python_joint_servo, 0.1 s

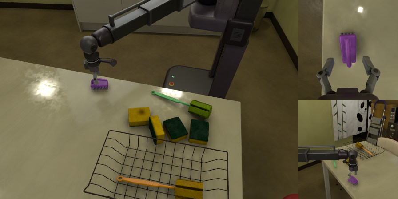R joints -60 199 199 0 -90 43, 494 758 62, 0 0 -100, -29 96 0, 60. Torso joints 658. Camera 69 1413 801, 16 -61 -77, -97 -25 0
arm.servo_j([-1.040, 0.199, 0.199, 0.001, -1.569, 0.746])
arm.gripper.move(0.060)
torso.move(0.658)

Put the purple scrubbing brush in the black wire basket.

torso.move(0.647)
